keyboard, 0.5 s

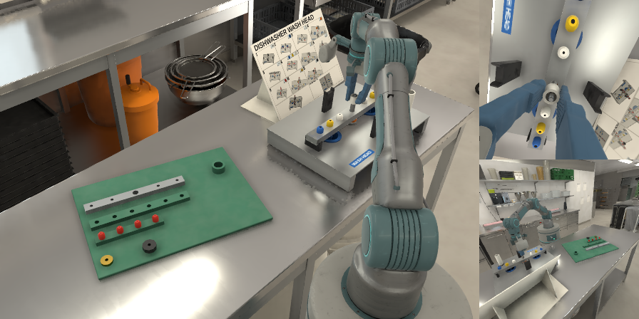R 370 878 1372, -1 100 1, -70 -1 72, 25. Base. Camera 1041, 0 64 77, 100 -1 0

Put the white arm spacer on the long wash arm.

> f28 x25
